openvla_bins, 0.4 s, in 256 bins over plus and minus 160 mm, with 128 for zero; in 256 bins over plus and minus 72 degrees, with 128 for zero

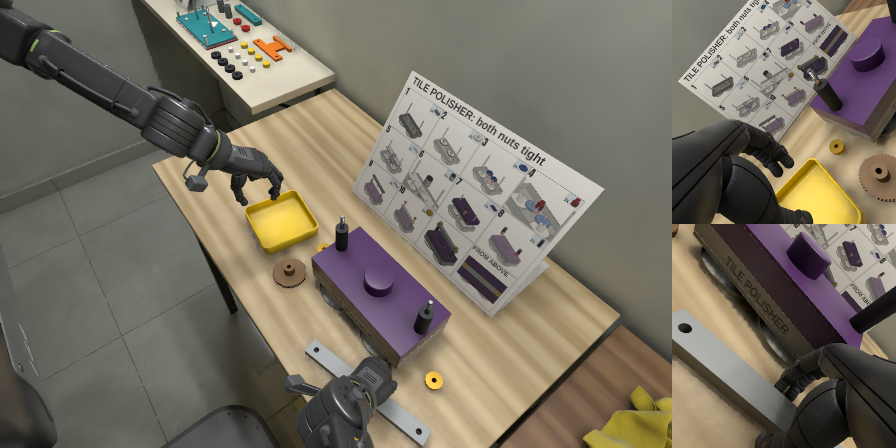R 46 278 684, -1 62 79, 62 -61 49, 39, tips 13 14 105, 20 65 106, 5 65 105, -8 34 55, -18 33 50. L -141 -50 740, -1 62 79, -93 29 -24, 40, tips 12 -13 105, 20 -65 106, 5 -66 105, -9 -34 56, -18 -33 50. Base. Camera 724, 0 -62 -79

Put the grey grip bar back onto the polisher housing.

128 128 128 128 128 128 76 128 131 128 128 123 128 128 124 128 128 128 128 128 128 128 128 128 128 128 128 128 126 128 128 128 128 128 128 128 128 128 128 128 128 128 128 128 128 128 128
